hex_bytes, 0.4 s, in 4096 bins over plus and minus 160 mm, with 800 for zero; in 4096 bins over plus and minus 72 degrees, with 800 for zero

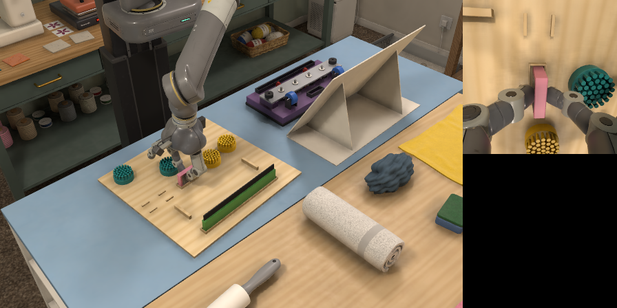R -158 898 1021, -8 99 9, -70 -12 70, 9, tips 0 -17 176, 30 108 169, 0 15 178, -30 107 171. Base. Camera 1808, -3 64 77, 100 4 0

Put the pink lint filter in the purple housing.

7DA83062F80380E802FFF8008008008007928418008008008007AE828800800800
